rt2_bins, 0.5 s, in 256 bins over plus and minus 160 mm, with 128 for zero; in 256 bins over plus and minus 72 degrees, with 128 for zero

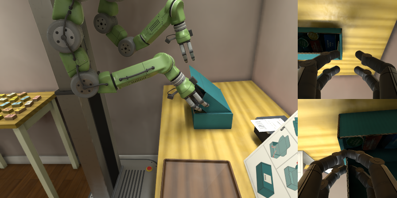R 472 -108 115, 62 0 -78, 5 100 3, 0, tips 19 -5 145, 18 5 145, -18 6 146, -18 -6 146. L 435 158 258, 27 3 -96, 1 100 3, 30, tips 18 23 147, 18 -23 146, -18 -23 147, -18 23 147. Base. Camera 366 -829 521, -15 88 -44, 99 12 -10

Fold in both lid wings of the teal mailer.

0 128 128 128 128 128 128 254 128 128 128 128 128 128 128 128 128 128 128 128 126 52 122 121 135 128 195 128 128 128 128 128 128 128 128 128 128 128 128 128 128 128
